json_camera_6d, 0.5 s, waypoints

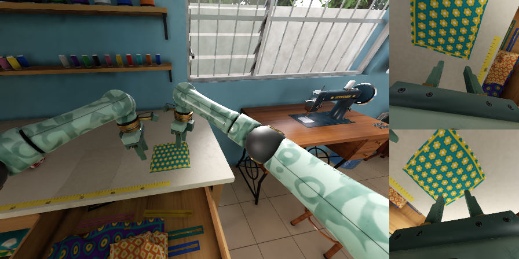R -58 54 565, -11 82 56, 30 -51 81, 44. L -201 90 516, 13 80 58, 19 56 -81, 44. Base. Head -10 35. Camera 587, 0 -82 -57
{"right": {"position": [-0.058, 0.054, 0.565], "rotation": [-0.949, -0.255, 0.187, 0.297, -0.513, 0.805], "gripper": 0.044}, "left": {"position": [-0.201, 0.090, 0.516], "rotation": [0.973, -0.216, 0.082, 0.192, 0.558, -0.808], "gripper": 0.044}, "base": [0.000, 0.000, 0.000], "head": [-0.174, 0.612]}

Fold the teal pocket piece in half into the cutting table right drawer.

{"right": {"position": [-0.059, 0.074, 0.581], "rotation": [-0.989, -0.046, -0.143, -0.092, -0.564, 0.820], "gripper": 0.044}, "left": {"position": [-0.174, 0.097, 0.561], "rotation": [0.974, -0.211, 0.083, 0.191, 0.565, -0.803], "gripper": 0.044}, "base": [0.000, 0.000, 0.000], "head": [-0.176, 0.612]}
